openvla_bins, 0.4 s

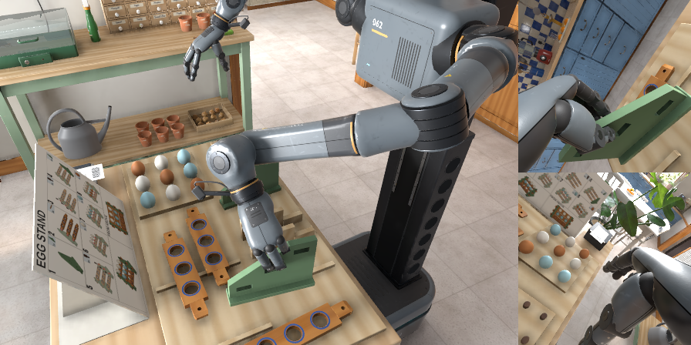R -159 -318 1219, 2 77 63, -89 30 -34, 96, tips 17 -13 122, 29 106 123, 6 107 125, -18 107 121. L 26 170 776, 35 66 67, -27 -61 74, 8, tips 17 -37 123, 25 -61 125, 6 -61 124, -13 -41 59. Base. Camera 812, -2 -77 -63

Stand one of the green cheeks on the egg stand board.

128 128 128 128 128 128 255 128 128 128 128 128 128 128 128 128 128 128 128 131 92 111 129 173 165 0 128 128 128 128 128 128 128 128 128 128 128 128 128 128 128
